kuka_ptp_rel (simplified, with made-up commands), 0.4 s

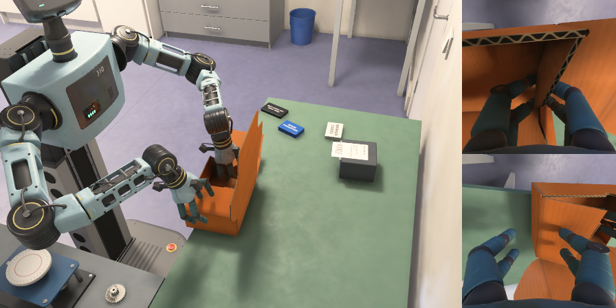R joints 63 50 -71 114 66 -73 -36, 486 -125 915, 28 25 -93, -15 96 21, 63, tips 19 -42 131, 19 38 131, -19 43 131, -19 -42 131. L joints 56 32 -74 97 52 -85 -28, 486 103 823, 17 0 -98, 0 100 0, 0, tips 18 4 130, 19 -9 131, -19 -1 128, -19 14 130. Torso joints 699. Base. Camera 896 -790 1770, -32 69 -65, 93 36 -7

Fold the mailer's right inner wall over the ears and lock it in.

R: PTP_REL {A1 -3.28, A2 -5.97, A3 -8.59, A4 1.29, A5 -22.81, A6 -3.92, A7 14.47}
R: GRIP(69.8)
R: SET_index({index_x 0.0, index_y 2.5, index_z -0.3})
L: PTP_REL {A1 0.03, A2 -0.11, A3 -0.03, A4 -0.04, A5 -0.03, A6 -0.07, A7 0.06}
